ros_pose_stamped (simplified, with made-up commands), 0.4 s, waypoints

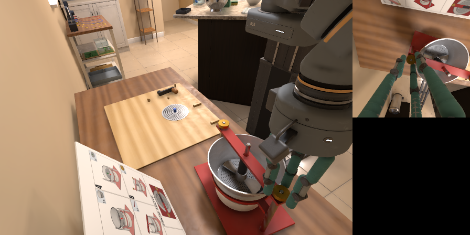R 546 493 188, 4 7 -100, 79 -62 -1, 32. Camera 785 586 533, -30 -71 -63, -89 44 -7
pose: {position: {x: 0.5458, y: 0.4927, z: 0.1881}, orientation: {x: -0.899, y: -0.436, z: -0.033, w: 0.021}}
gripper: {position: 0.0317}

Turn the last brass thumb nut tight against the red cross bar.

pose: {position: {x: 0.5460, y: 0.4919, z: 0.1880}, orientation: {x: -0.630, y: -0.776, z: -0.037, w: 0.007}}
gripper: {position: 0.0430}
